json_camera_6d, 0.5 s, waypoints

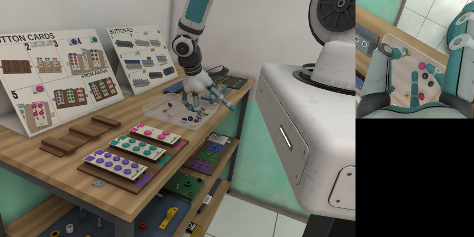R 95 -45 949, 28 74 61, -76 56 -32, 57, tips 0 -36 146, 111 -36 131, 21 30 147, -21 29 146, -109 -35 133. Base. Camera 393, 8 -91 -41
{"arm": {"position": [0.095, -0.045, 0.949], "rotation": [0.584, 0.375, -0.720, -0.760, 0.564, -0.323], "gripper": 0.057, "thumb": [0.000, -0.036, 0.146], "index": [0.111, -0.036, 0.131], "middle": [0.021, 0.030, 0.147], "ring": [-0.021, 0.029, 0.146], "little": [-0.109, -0.035, 0.133]}, "base": [0.000, 0.000, 0.000]}

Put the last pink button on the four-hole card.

{"arm": {"position": [0.097, -0.028, 0.961], "rotation": [0.593, 0.371, -0.715, -0.755, 0.565, -0.333], "gripper": 0.056, "thumb": [0.000, -0.036, 0.146], "index": [0.113, -0.037, 0.129], "middle": [0.020, 0.028, 0.146], "ring": [-0.022, 0.030, 0.146], "little": [-0.112, -0.037, 0.129]}, "base": [0.000, 0.000, 0.000]}
